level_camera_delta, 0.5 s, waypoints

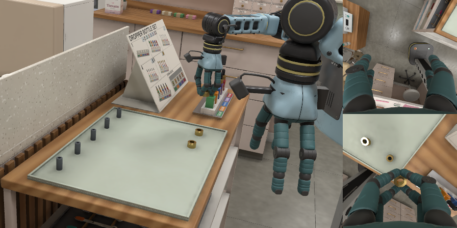R 162 455 1351, -1 100 -1, -34 1 94, 0, tips 19 -6 130, 19 8 130, -19 8 130, -19 -5 129. L 192 297 582, 0 100 0, -6 0 100, 112, tips 19 66 131, 19 -66 131, -19 -66 131, -19 66 131. Base. Camera 1459, 4 38 93, 99 -10 0

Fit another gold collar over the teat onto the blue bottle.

R538483640501487499501t500503499i500494498m500493496r500511495 L500500500 B500500500
